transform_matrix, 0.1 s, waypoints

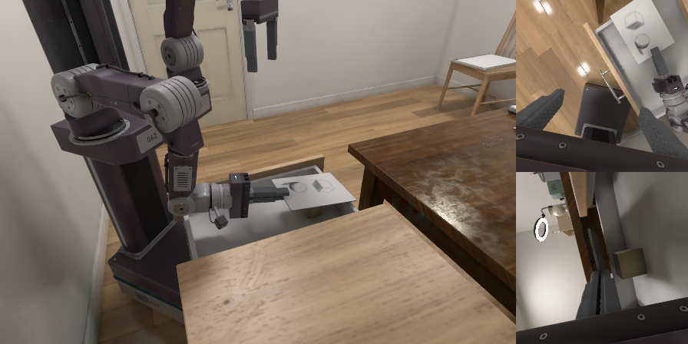R 514 -55 91, 79 59 -14, -10 -10 -99, 2. L 394 101 385, 0 0 -100, 0 -100 0, 110. Camera 755 -641 594, -39 73 -56, 90 44 -5
right matrix: 0.603 -0.103 0.791 0.514 -0.798 -0.101 0.594 -0.055 0.019 -0.990 -0.143 0.091; gripper: 0.002
left matrix: 1.000 0.000 -0.002 0.394 0.000 -1.000 0.001 0.101 -0.002 -0.001 -1.000 0.385; gripper: 0.110

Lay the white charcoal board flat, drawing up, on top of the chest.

right matrix: 0.607 -0.102 0.788 0.515 -0.795 -0.099 0.599 -0.054 0.018 -0.990 -0.141 0.107; gripper: 0.000
left matrix: 1.000 0.000 -0.001 0.394 0.000 -1.000 0.001 0.101 -0.001 -0.001 -1.000 0.385
